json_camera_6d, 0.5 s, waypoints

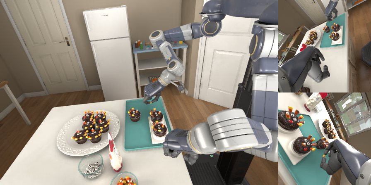R 61 59 843, -13 71 70, -90 21 -38, 1, tips 18 34 106, 18 57 108, 6 43 69, -10 41 61, -22 40 55. L 130 200 475, 9 85 52, 62 36 -70, 9, tips 18 -30 106, 18 -65 108, 7 -43 74, -10 -40 66, -22 -39 59. Base. Camera 575, -10 -85 -52
{"right": {"position": [0.061, 0.059, 0.843], "rotation": [0.415, 0.677, -0.608, -0.901, 0.210, -0.380], "gripper": 0.001, "thumb": [0.018, 0.034, 0.106], "index": [0.018, 0.057, 0.108], "middle": [0.006, 0.043, 0.069], "ring": [-0.010, 0.041, 0.061], "little": [-0.022, 0.040, 0.055]}, "left": {"position": [0.130, 0.200, 0.475], "rotation": [0.781, -0.381, 0.494, 0.618, 0.359, -0.700], "gripper": 0.009, "thumb": [0.018, -0.030, 0.106], "index": [0.018, -0.065, 0.108], "middle": [0.007, -0.043, 0.074], "ring": [-0.010, -0.040, 0.066], "little": [-0.022, -0.039, 0.059]}, "base": [0.000, 0.000, 0.000]}

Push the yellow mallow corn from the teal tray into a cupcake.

{"right": {"position": [0.071, 0.082, 0.762], "rotation": [0.211, 0.463, -0.861, -0.970, -0.008, -0.242], "gripper": 0.000, "thumb": [0.017, 0.037, 0.105], "index": [0.019, 0.054, 0.107], "middle": [0.006, 0.043, 0.069], "ring": [-0.010, 0.041, 0.061], "little": [-0.022, 0.040, 0.055]}, "left": {"position": [0.130, 0.201, 0.475], "rotation": [0.781, -0.381, 0.494, 0.618, 0.358, -0.700], "gripper": 0.009, "thumb": [0.018, -0.030, 0.106], "index": [0.017, -0.064, 0.108], "middle": [0.007, -0.043, 0.074], "ring": [-0.010, -0.040, 0.066], "little": [-0.021, -0.039, 0.059]}, "base": [0.000, 0.000, 0.000]}
